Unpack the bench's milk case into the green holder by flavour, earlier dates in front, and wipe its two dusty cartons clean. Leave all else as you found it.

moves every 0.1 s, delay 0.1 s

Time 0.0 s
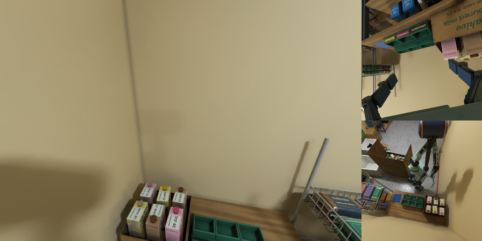C519 R501636296549541577413514548138e490533201 E545519

hold
E499510
E496535
E492569
E489599
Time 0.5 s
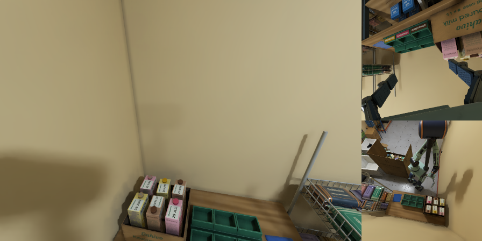C529 R500632296548541578412514546138e490529201 E543529

E487615
E488612
E490592
E494557
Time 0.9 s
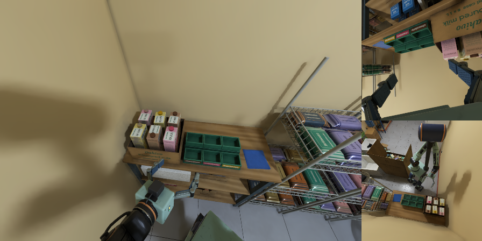C553 R496622300544541580410514542138e491519204 E541553

hold
hold
hold
hold
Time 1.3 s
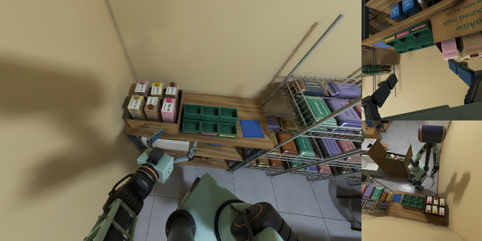C559 R496620301543541581410514541138e491517205 E540558

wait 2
R491500492502498500500e501500498
R481500483505495501500e502501494
R470499472508491503500e504500492
R464497465509488505500e505498494
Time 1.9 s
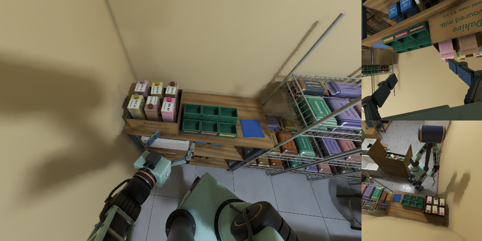C559 R490620296538537585408511537138e492517203 E540558

R463495461509487508500e506496496
R463494458508487510500e506496498
R465492456507486511500e508496499
R468489456506487511500e508495500
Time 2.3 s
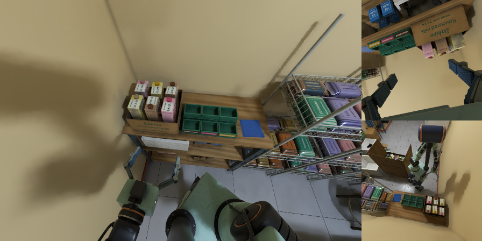C559 R475618278516529594402495518138e496516202 E540558

R472486457505487512500e509494501
R474484456504487514500e510494501
R477482455503488515500e511493501
R481480456501489514500e511493502
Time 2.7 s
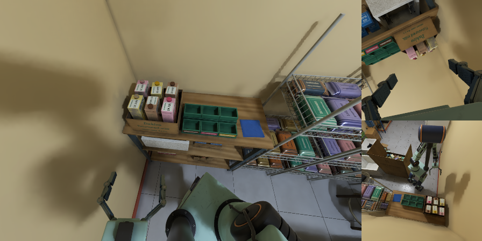C559 R463611259492523597403475498138e500513202 E540558

R484477457500488515500e514492503
R487475457500489515500e514492504
R490471457499489516500e515491505
R493467458498490516500e517490507
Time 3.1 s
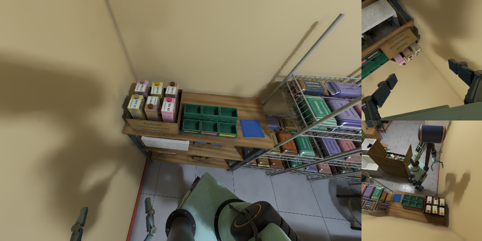C559 R457601240471520594413455482138e507509204 E540558

R498463460497491516500e517489511
R501461463497492516500e516490515
R504457466496492516500e521489515
R507454470495494516500e529488514
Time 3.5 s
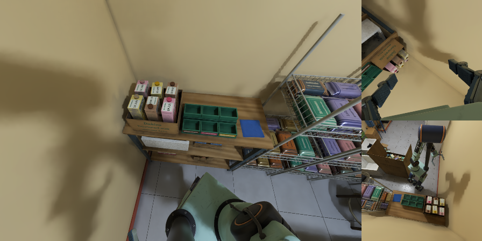C559 R457585223454516587429434474138e516504210 E540558

R510450478494497515500
R510449487493499514500
R509447495491501513500
R507445499489502513500
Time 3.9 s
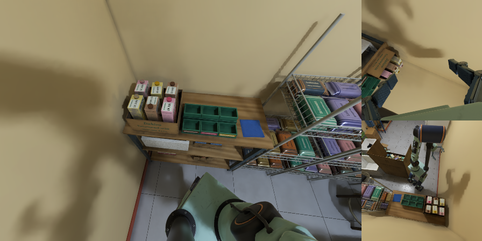C559 R461563214447514584446418480138e532499219 E540558

R504445501487502513500e545496520
R501446502487502513500e547500510
R499442501488501515500e548502504
R500443499489500516500
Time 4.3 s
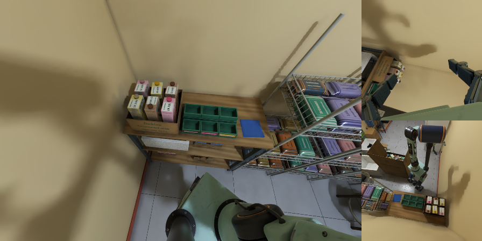C559 R462536215446521581465406501138e552498225 E540558

R498447498490499516500
R497445499490499517500
R500445501491499517500
R502444502492500517500e514503502
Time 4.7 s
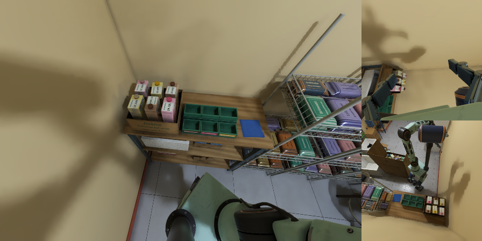C559 R462516214441521578485402515138e563500225 E540558

R504445504492500517500e511503503
R506446507493501517500e511503502
R510445510493501518500e512503501
R513446512494502517500e511503500
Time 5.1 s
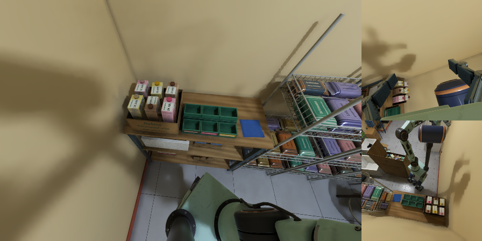C559 R464492216437516576509404528138e567501226 E540558

R515449515495503516500e509503500
R517451518495504516500e508503499
R520453521494504516500e509503499
R523455523495505516500e509503499
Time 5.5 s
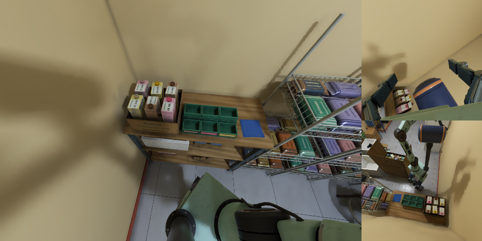C559 R471470223438509578532412536138e571502225 E540558

R526457526495506516500e508503498
R528460529495507515500e508503498
R530466531495509514500e508503498
R533470535495510514500e508503497
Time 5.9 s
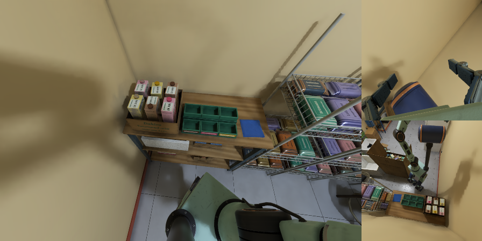C559 R482452235443503582554426539138e574503225 E540558

R535477537495512513500e509504497
R537483540495513512500e509504498
R537491540494514511500e509504498
R537498542493514509500e509504498
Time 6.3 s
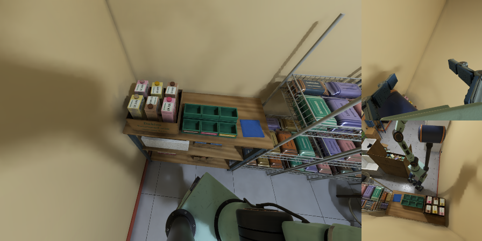C559 R497443251458501591573441534138e577505224 E540558

R537506542492515507500e510504498
R537513541492515506500e510504499
R535519538491514505500e510505499
R535524536490514504500e510506499
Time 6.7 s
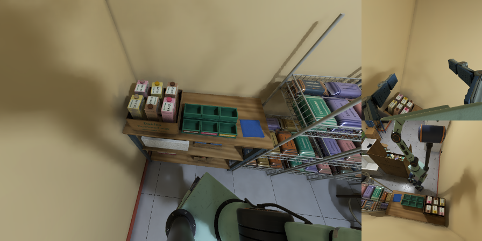C559 R515448271481511598586454522138e582507223 E540558

R534529533489513504500e511506493
R534533531488513504500e513508488
R534536527488512504500e512508488
R533538524488511504500e511509484
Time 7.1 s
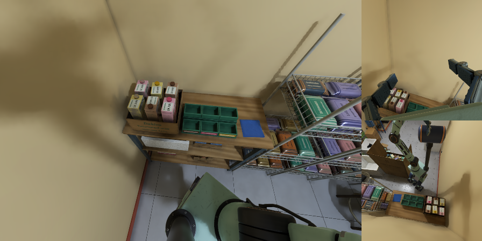C559 R530462285498526597592462512138e588510220 E540558

R533541521487510504500
R531541517487509505500
R527538513488508505500e507507487
R522532509490507504500e504506485
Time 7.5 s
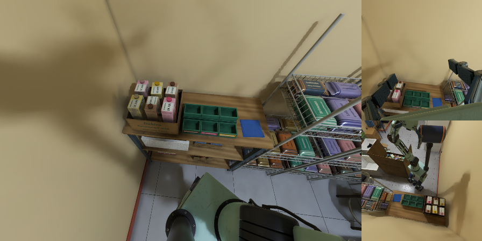C559 R542477292508541591595470506138e593514214 E540558

R511518503495504503500
R504506501
R500500500499500500500
hold
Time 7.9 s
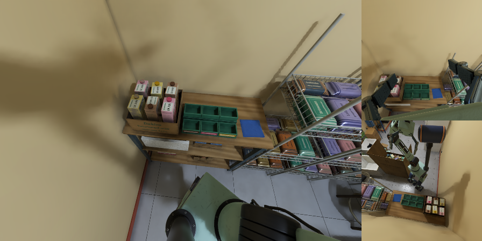C559 R546483294511547587596473503138e594515212 E540558

hold
R500501500
R500502501500501500500
R499504503499502499500e494497493
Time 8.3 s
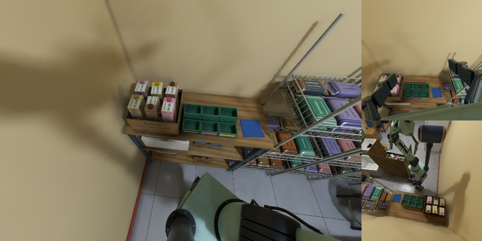C559 R546484294511548587596473503138e593515212 E540558

R498506506498503499500e490496489
R498508508498504499500e488496488
R500510510498504499500e486496487
R501513512497505499500e483495485
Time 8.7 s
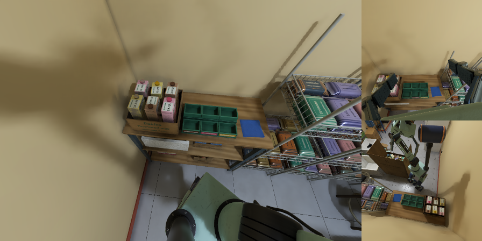C559 R545487298517550585596471498138e588513207 E540558

R502516514496506500500e480493484
R505518517496507501500e477493485
R508521519495507501500e475493486
R512523520495508502500e473493487
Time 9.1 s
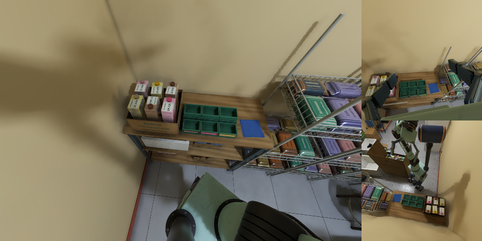C559 R547494304524555580595472491138e578510200 E540558

R516525520495509503500e472493489
R520527520495510504500e470493491
R524528520496511505500e470493494
R529530519496512506500e470493497
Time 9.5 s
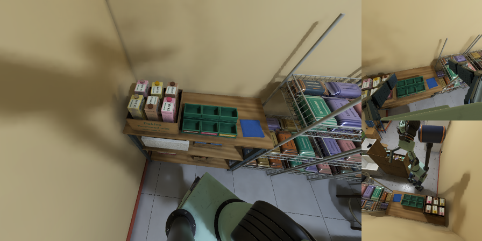C559 R555507314533563570594476478138e565507197 E540558

R533529517497512507500e472493499
R536529514498512507500e473494502
R537529511499513507500e474495504
R537527508499512507500e477495506
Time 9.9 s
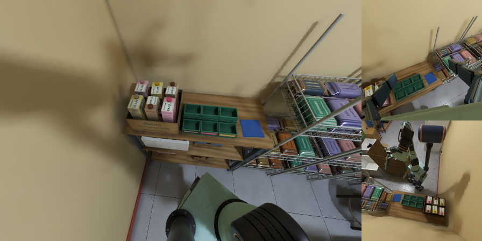C559 R568518320537569562592483463138e553504198 E540558

R538525505500512507500e480495508
R537523502500512507500e483496508
R535520500501511506500e485496508
R532517498501510505500e487497507
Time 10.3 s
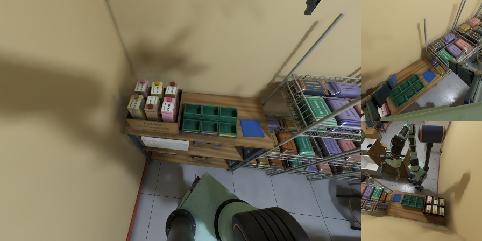C559 R584528323540574555585493447138e546502201 E540558

R527515497501509504500e490498506
R521512497501507503500e493498505
R516509497501505502500e495499504
R511506498501504502500e496499503
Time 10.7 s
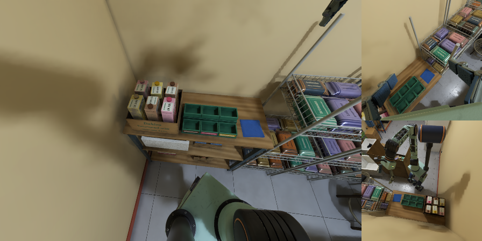C559 R595535322542575551578499438138e543501204 E540558

R505502499
hold
R500500499
hold
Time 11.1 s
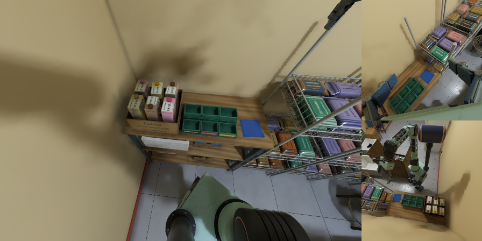C559 R597536322542576550576500436138e542501204 E540558

hold
B500501501
B499504507
B497509515
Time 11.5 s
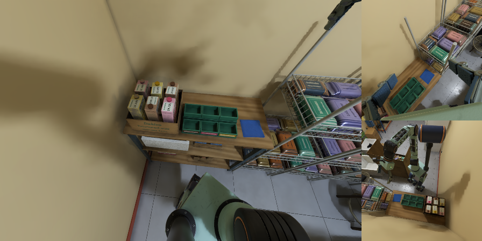C559 R597536321542576550576500436138e542501204 E540558

B496514523
B495519530
R500500501 B493524538
B492527543
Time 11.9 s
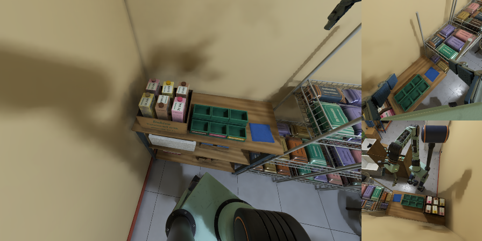C559 R597536322542576550577500436138e542501204 E540558

B491529548
B490532553
B489535556
B488536558
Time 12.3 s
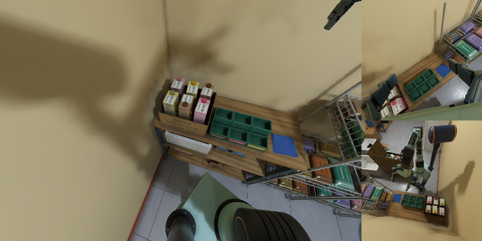C559 R597536322542576550576500436138e542501204 E540558

B488536559
B488536560
B489535557
B489534556
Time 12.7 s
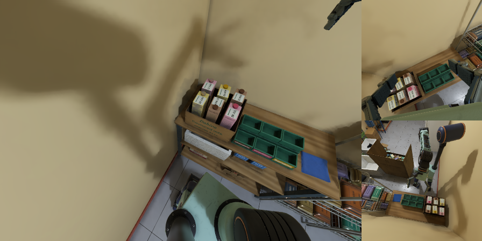C559 R597536322542576550576500435138e542501204 E540558

B490532552
B491529547
B493525541
B494521535
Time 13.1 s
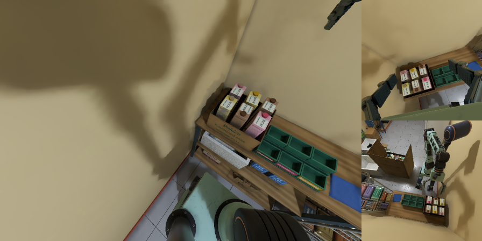C559 R597536322542576550576500435138e542501204 E540558

B495517528
B496513521
B498508513
hold
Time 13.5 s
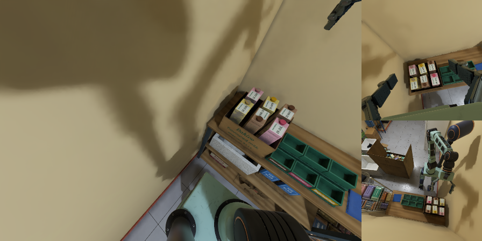C559 R597536322542576550576500435138e542501204 E540558

hold
hold
hold
hold
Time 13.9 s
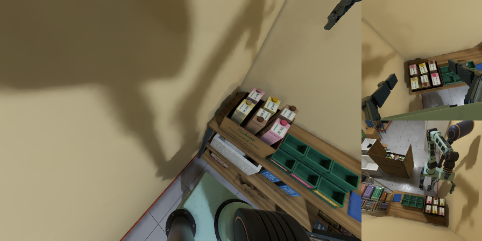C559 R597536322542576550576500436138e542501204 E540558

R500502500
R500506500e500506500
R500511500e500512500
R500515500e500517500
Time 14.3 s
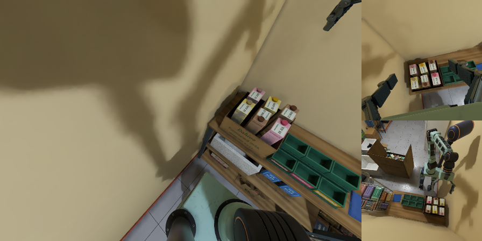C559 R597536322542576550576500436138e542500204 E540558

R500520500e500520500
R500525500e500522499
R500526500e500522499
R500525500e499522500
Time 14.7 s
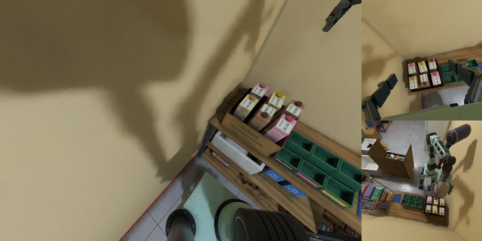C559 R597537322542576550576500436138e542501204 E540558

R500522500e499521500
R500522500e500521500
R500519500e501520500
R500520500e500521500
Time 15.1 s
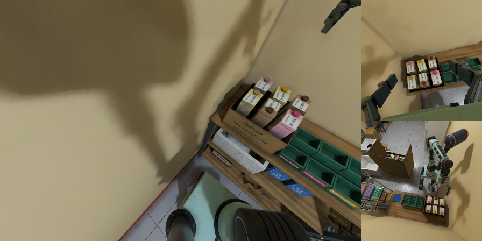C559 R597538322542576550576500436138e542501204 E540558

R500521500e500521500
R500520500e500521500
R500520500e500521500
R500520500e500521500
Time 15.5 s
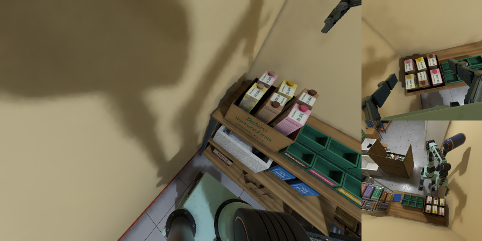C559 R597537322542576550576500436138e542501204 E540558

R500522500e500521500
R500521500e500521500
R500520500e500520500
R500520500e500520500
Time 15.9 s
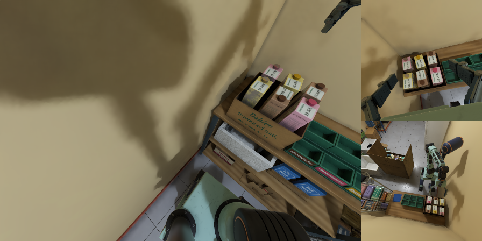C559 R597537322542576550576500436138e542500204 E540558

R500520500e500520500
R500519500e500521500
R500516500e500521501
R500512500e500518501
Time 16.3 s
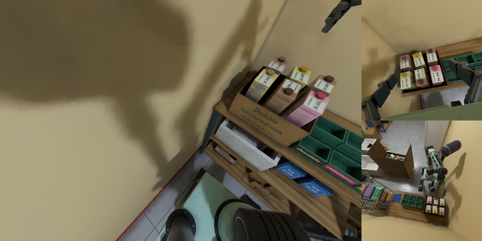C559 R597537322542576550576500436138e542501204 E540558

R500506500e500509500
hold
hold
hold
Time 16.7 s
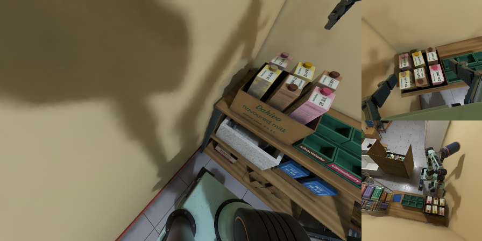C559 R597536322542576550576500436138e542501204 E540558

hold
E497498
E478486
R500500500 E448467
E415447
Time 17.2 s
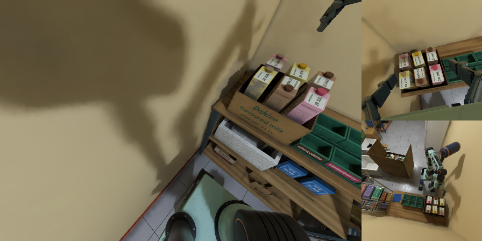C556 R589537328538576553581500442138e544502207 E536555

E393433
E388430
E406441
E438461
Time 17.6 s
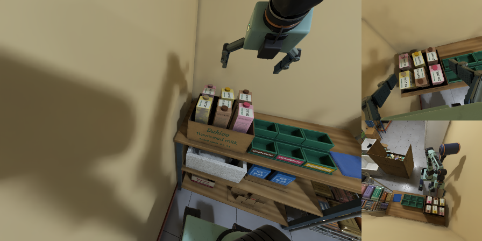C539 R533543356509576565599500487138e549509228 E508538

hold
hold
hold
hold
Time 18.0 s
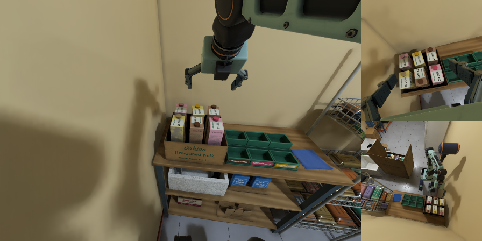C536 R523544358504576565600500494138e549510231 E504535

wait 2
R496509502500494500462
R492517504501487501500
R491518505501484501500
R492516504501482501500
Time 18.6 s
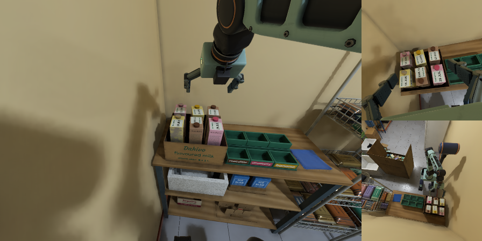C536 R521550359493575566600501509119e552511231 E504535

R492514503501481501500
R494513503501481501500
R494512503501481501500
R494512503501482501500
